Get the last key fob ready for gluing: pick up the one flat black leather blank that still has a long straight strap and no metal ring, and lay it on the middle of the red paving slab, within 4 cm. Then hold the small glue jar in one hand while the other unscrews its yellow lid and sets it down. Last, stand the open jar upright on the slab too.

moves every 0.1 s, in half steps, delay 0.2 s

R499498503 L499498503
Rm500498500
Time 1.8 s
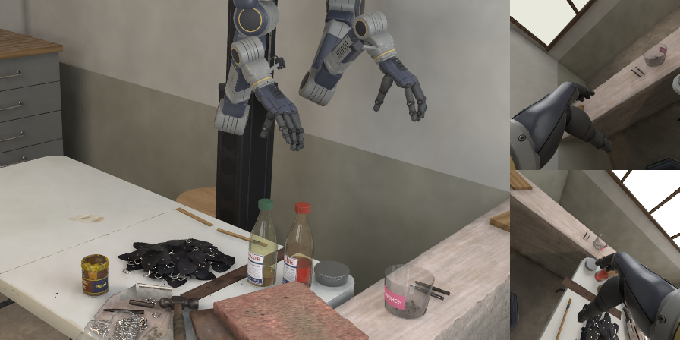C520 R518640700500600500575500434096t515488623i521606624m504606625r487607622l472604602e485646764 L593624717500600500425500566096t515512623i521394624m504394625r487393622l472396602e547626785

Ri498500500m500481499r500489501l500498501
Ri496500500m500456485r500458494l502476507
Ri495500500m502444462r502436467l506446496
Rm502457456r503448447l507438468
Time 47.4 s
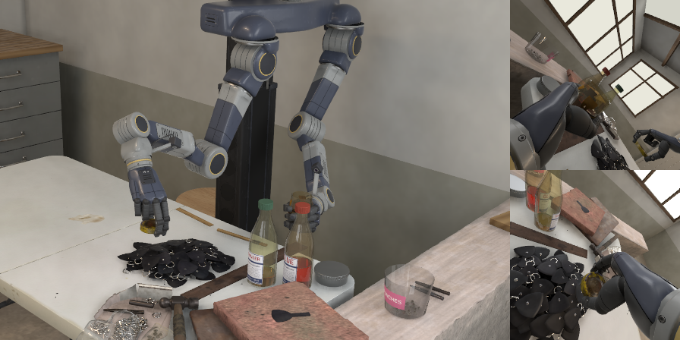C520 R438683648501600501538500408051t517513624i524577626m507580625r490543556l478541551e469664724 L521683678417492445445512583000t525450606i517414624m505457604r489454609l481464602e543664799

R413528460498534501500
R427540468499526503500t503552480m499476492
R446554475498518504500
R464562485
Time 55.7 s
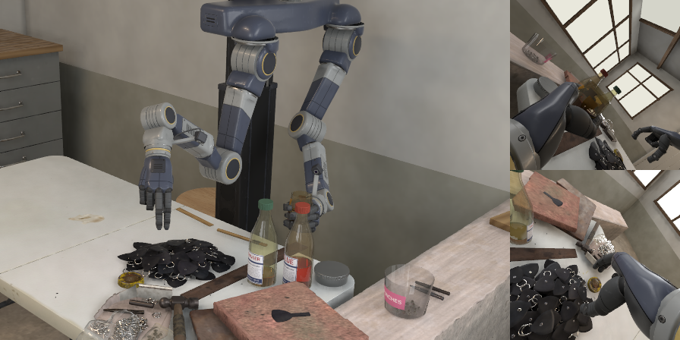C520 R449676653500600500509500400078t515500624i523593625m506593625r490540566l479539560e480670728 L521682678417488446445515582000t525450606i517414624m505457604r489454609l481464602e543663797

R590472545500492500500 L498494501
R590472545500492500500 L498494501497500499500
R590472545501492497500 L500496500497500499500
R590474545501492497500
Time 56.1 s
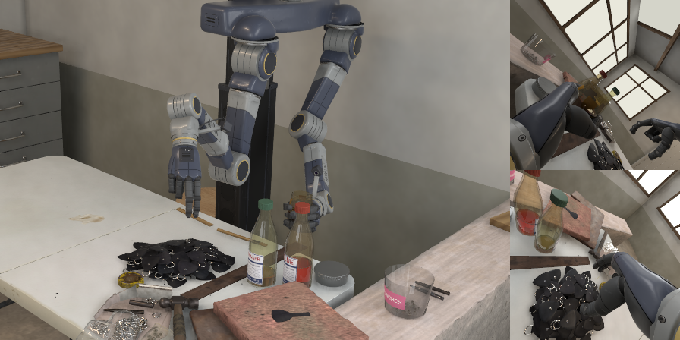C520 R467670661499600500514500401078t515500624i523593625m506593625r490540566l479539560e486673734 L521681678417487446445516582000t525450606i517414624m505457604r489454609l481464602e543662795

R592476544502492499500
R592476541502492499500 L499496503
R593480538500492500500
R592484534500492500500
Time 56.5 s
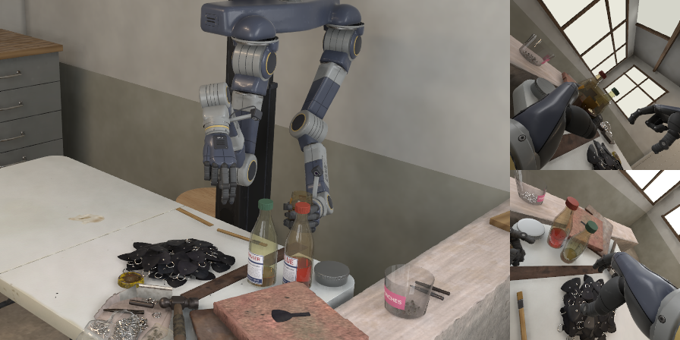C520 R486665671500600500519500402078t515500624i523593625m506593625r490540566l479539560e491675739 L521681678417486446445517581000t525450606i517414624m505457604r489454609l481464602e544661794

R591488532502492499500
R591490527501492497500
R592492525499492498500
R593494524500492500500
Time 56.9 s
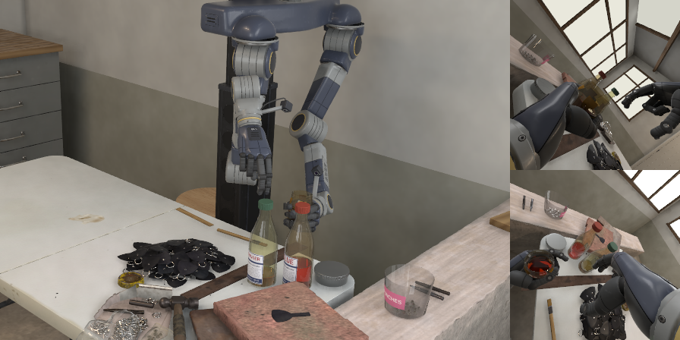C520 R507662678499600500525500403078t515500624i523593625m506593625r490540566l479539560e495676741 L521681678417486446445517581000t525450606i517414624m505457604r489454609l481464602e544662795

R588500522500492500500e503498486
R566518518e501502516 L499498503
R540536510e502508548
R519546507501498497500
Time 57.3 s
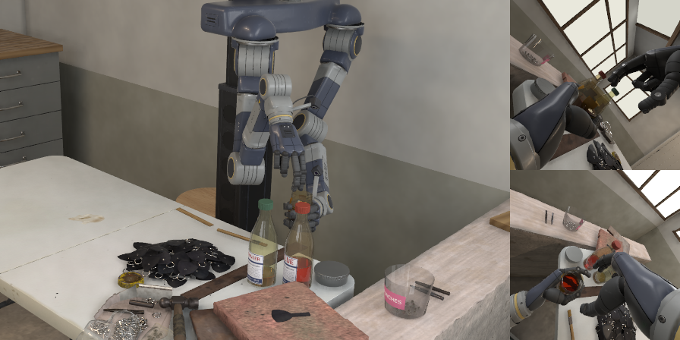C520 R528661683499600500531500405078t515500624i523593625m506593625r490540566l479539560e496676740 L521681678417486446445517581000t525450606i517414624m505457604r489454609l481464602e544662795

R506544506
R499532503
R499520503
R499508503498500501500
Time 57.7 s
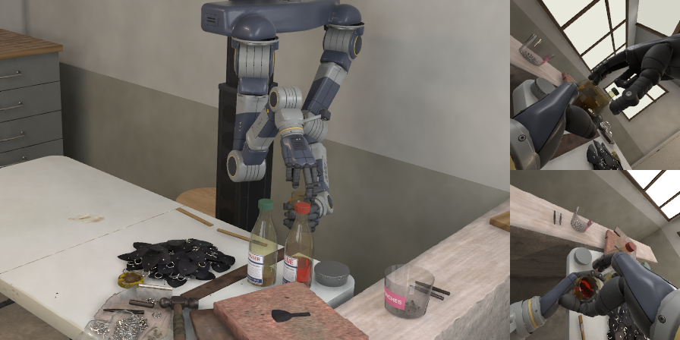C520 R532670684500600500532500405078t515500624i523593625m506593625r490540566l479539560e497677751 L521681678417486446445517581000t525450606i517414624m505457604r489454609l481464602e544661795

hold
hold
Rt500506500i500496500m500495500
Ri500495500
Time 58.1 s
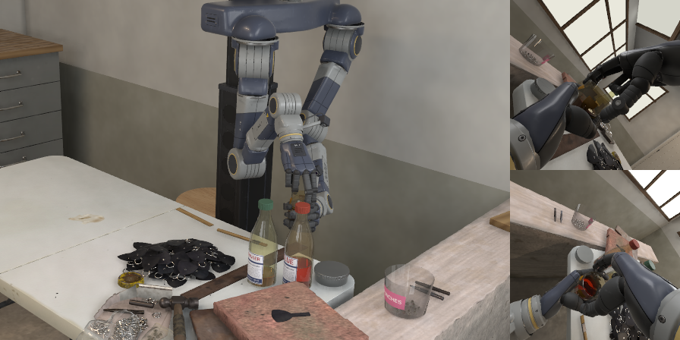C520 R532673684500600500532500405078t515500624i523593625m506593625r490540566l479539560e497677755 L521681678417486446445517581000t525450606i517414624m505457604r489454609l481464602e544661794

Rt500506500m500495500
Rt500506500i500495500m500495500
Rt500506500i500495500m500495500
Rt500505500i500495500m500495500
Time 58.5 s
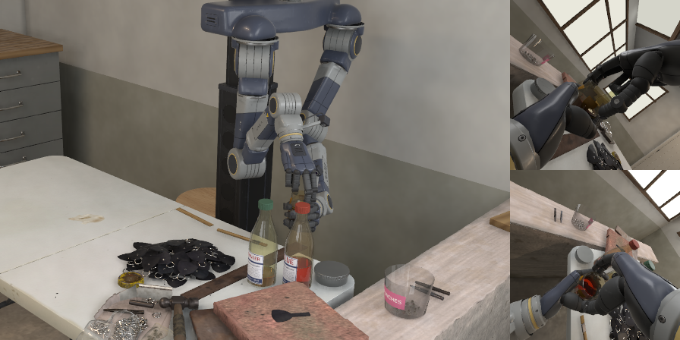C520 R532673684500600500532500405067t515506624i523588625m506588625r490540566l479539560e497677755 L521681678417486446445517581000t525450606i517414624m505457604r489454609l481464602e544661794

Rt500505500i500495500m500495500
Rt500504500i500495500m500495500
Rt500504500i500495500m500495500
Rt500499500i500495500m500495500
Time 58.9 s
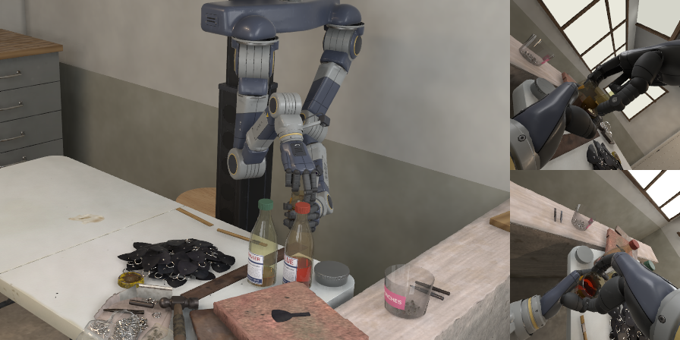C520 R532673684500600500532500405055t515512624i523582625m506582625r490540566l479539560e497677755 L521681678417486446445517581000t525450606i517414624m505457604r489454609l481464602e544661795

Ri500495500m500495500
Ri500495500m500495500
Rt500509500
Rt502529495i499488498m500489497r500500498l500500498
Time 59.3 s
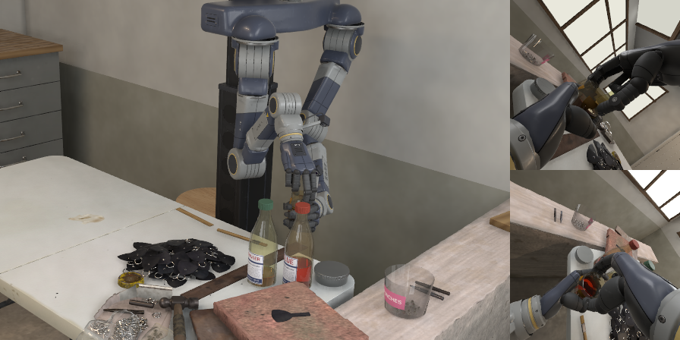C520 R532673684500600500532500405051t515511624i523577626m506577625r490540566l479539560e497677755 L521681678417486446445517581000t525450606i517414624m505457604r489454609l481464602e544661794

R499500503t504546486i498479495m499481493r500500497
Rt505549482i498475493m499477491l501500497
Rt505550480i498472491m499474490r500500497l501501497
Rr500500497
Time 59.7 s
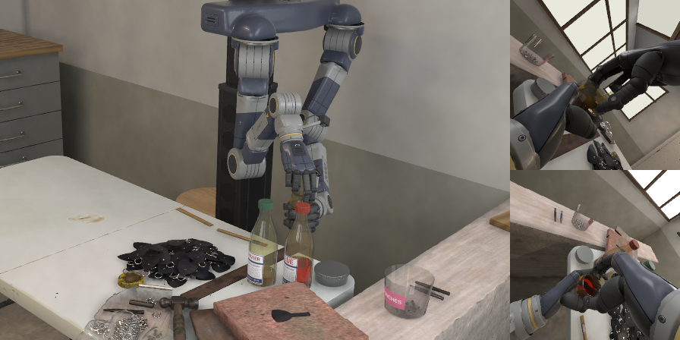C520 R532673684500600500532500405046t515515624i523576626m506575625r490540564l479539558e497677755 L521681678417486446445517581000t525450606i517414624m505457604r489454609l481464602e544661794

Rl500500498
Rt505547482i496474493m500477491r500500497l500500498
Rt504540487i497479494m500481493l500500498
Rt505546483i497475493m499478492r500500497l500501498 Lt495486490i499492500m500494508r499491507l495493505
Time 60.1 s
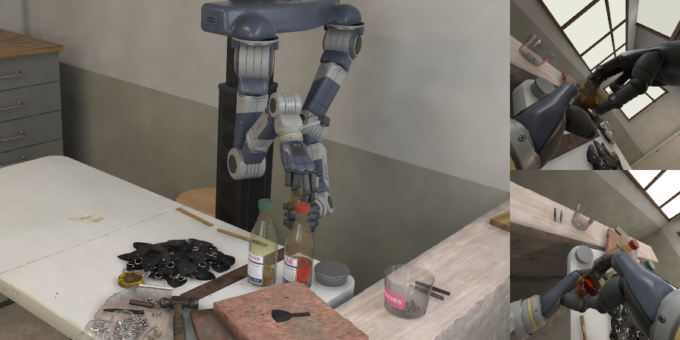C520 R532673684500600500532500405045t515515624i525575625m506575625r491540561l479540555e497677755 L521681678417486446445517581000t525450606i517414624m505457604r489454609l481464602e544661794

Rt506550480i497473492m499475491l500501498 Lt484529514m501486511r499485508l493486508
Rt505548482i497475493m499477492r499501498l500501498 Lt484532515i499492500m501485511r500484507l493486507
Rt504540487i497479494m500481493r499501498l500501498 Lt487530512i499494500m502483509r501481506l493484506
Rt504537489i498480495m500482494 Lt494523505i501497501m501482508r501481505l495483504
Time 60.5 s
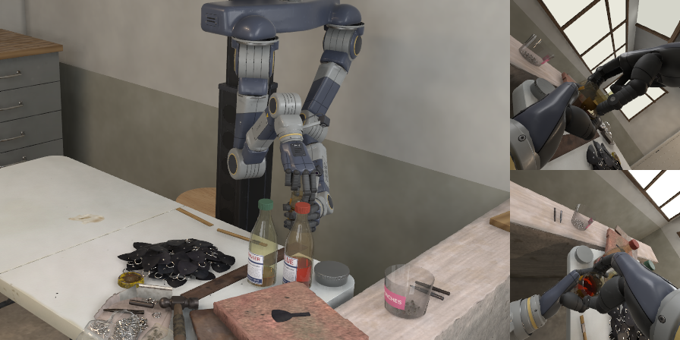C520 R532673684500600500532500405045t515515624i524575625m506575625r491540558l479540552e497677755 L521681678417486446444517581018t517460613i517407624m505448613r488442616l475455608e544661794

Rr500501499l500501499 Lt494525503i502499502m500482507r500481503l496482503
Rr500502499 Lt494524501i503499501m499481505r499480501l498481501
Lt495521498i502497500m499480503r499480500l500481499
Rt504540488i498479495m499481494 Lt497515497i503495499m499480502r499483499l501481497
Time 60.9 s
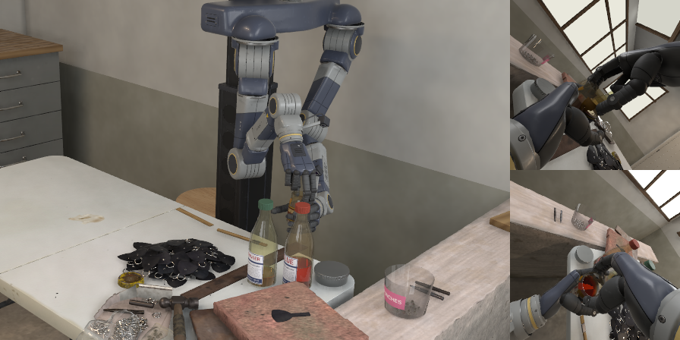C520 R532673684500600500532500405045t515515624i524575625m506575625r490541556l478542551e497677755 L521681678417486446445517581067t506496623i519401625m506427623r488420621l469434613e544661795

Rt504538489i498480495m499482494 Lm499479500r500487499l504483496
Li503499501m499481499r500490500l504485495
Li501502501m500485499r500493500l502487495
Li500503501r500493500l499488494
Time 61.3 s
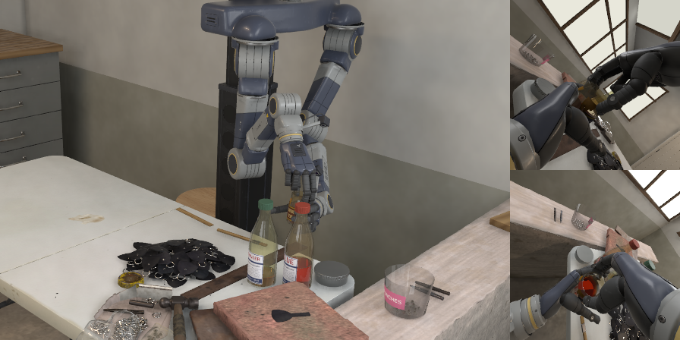C520 R532673684500600500532500405045t515515624i524575625m506575625r490543555l478542551e497677755 L521681678417486446445517581096t502515620i522396624m505402626r487399621l471412610e544662795

Rt504545485i497476494m500479493 L500498504t500499500i499496499l498489494
Rt505549481i497474492m500477491 L508498509t500498501i499494498m500499500
Rt505548482i497474493 L521498518i499494498l500494496
Rt504541487i498478495m500481494 L543498530t500498501
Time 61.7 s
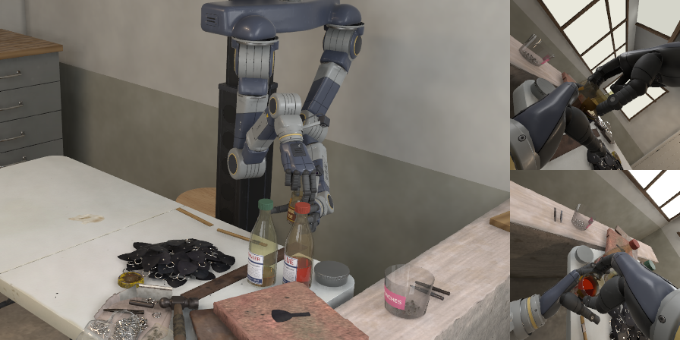C520 R532673684500600500532500405045t515515625i523575625m506574625r490543555l478542551e497677755 L522681678417486447445517582096t502515620i522395624m505390625r487390621l471400604e544662795

R498496501t503537489i498480495m500483494 L562498541m499500500
R491494501 L571498548
R481492500500502500500m500482494 L573498551
R461490494500506500500 L572498549
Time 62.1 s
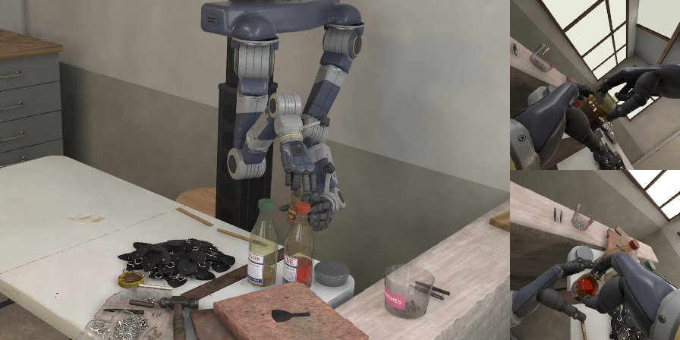C520 R532673684500600500532500405046t516515624i523575626m506575625r490543555l478542551e497677755 L532681685417487446445517582096t502513621i521391623m504390625r487390621l472398603e545666802

R438488488500508500500 L566498544
R419490485500510500500 L549500533
R411492483500512500500t504542486i498477494m499480493 L530500521
R407492481500512500500t504547483i498475493m499478492 L514498510
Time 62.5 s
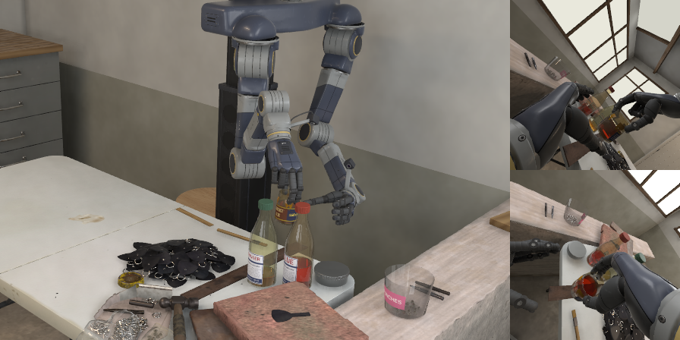C520 R521671681500600500528500404046t516515624i523575625m506575625r490543555l478542551e497677755 L546681694417487446445517581096t502512621i521391623m504390625r487390621l472398603e551672812

R408494478500510500500t505551480i498473492m499476491 L503498505
R410494470498512501500 L499498503
R414494462498512501500
R421494451501512502500
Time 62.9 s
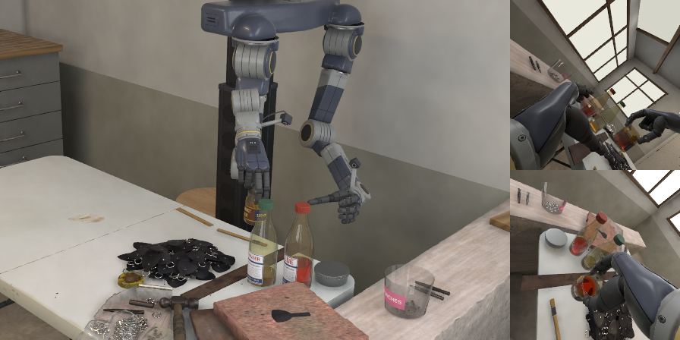C520 R501670676500600500519500402045t516515624i524575626m506574625r490543555l478542551e497677751 L549681696417486446445517582096t502512621i521391623m504390625r487390621l472398603e553673814

R429496441501512502500
R437496431498512501500e466486443
R444496427498512501500
R447496425498512501500
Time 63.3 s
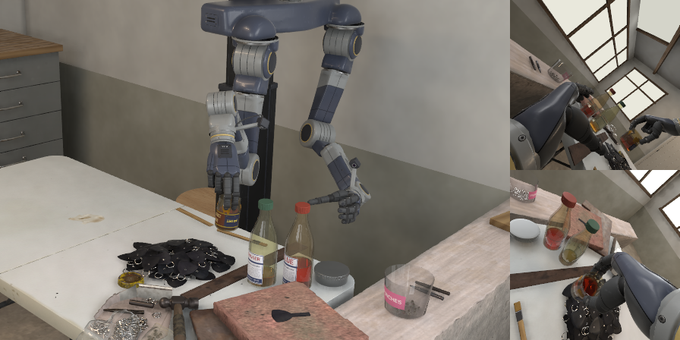C520 R483670662500600500509500400045t516515625i524575626m506574625r490543555l478542551e491675737 L549681696417486446445517581096t502512621i521391623m504390625r487390621l472397603e553673814

R452496421498512501500
R460496419498512501500
R470496415498510501500
R486498414498508501500
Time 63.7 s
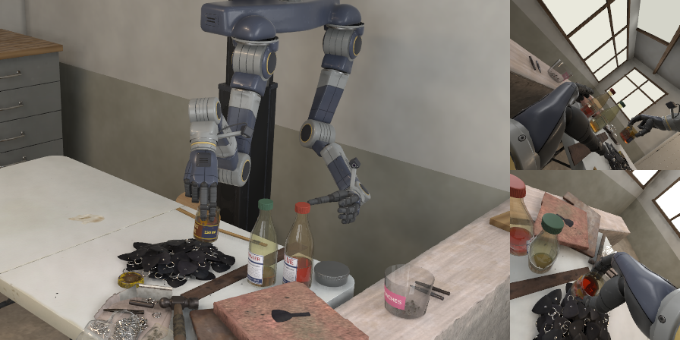C520 R473670646500600501502501400045t515515625i524575626m506574625r490543555l478542551e486671728 L549681696417486446445517581096t502512621i521391623m504390625r487390621l472397603e553673814

R502498413498508501500
R523498417498506501500
R538498421498504501500
R550498430
